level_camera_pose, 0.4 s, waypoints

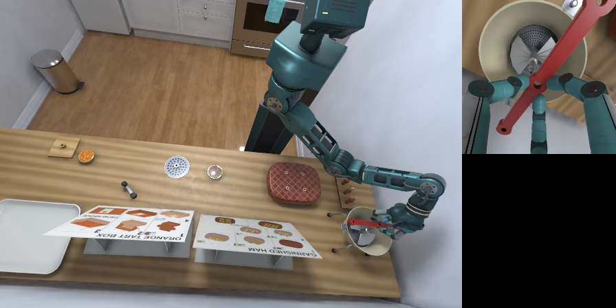R 664 763 131, 0 100 -1, 4 1 100, 23, tips 0 -23 152, 17 10 150, -14 8 151. Base. Camera 980, 10 88 46, 99 -11 0
R666691283500600499504501600023t500500500i500500500m500500500 B500500500

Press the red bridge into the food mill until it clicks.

R666697280500600496504504600008t500514494i496489496m504491497
